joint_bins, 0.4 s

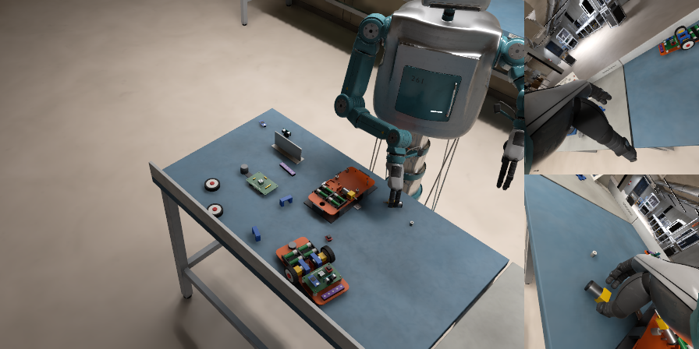R joints 18 10 -52 101 -8 -75 45, 408 -14 35, 2 0 -100, 98 18 2, 39, tips 15 20 125, 24 74 125, 6 74 125. L joints 44 38 -15 122 41 -110 32, 467 280 327, 0 0 -100, -100 0 0, 96, tips 15 12 123, 21 -106 124, 4 -106 125. Torso joints 430. Base. Camera 1770 42 1389, -67 -28 -69, -38 92 0

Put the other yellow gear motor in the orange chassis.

126 127 127 122 124 136 131 80 128 129 128 128 128 128 128 126 127 128 128 128 128 128 128 128 255 128 128 128 128 128 128 128 128 128 128 128 128 128
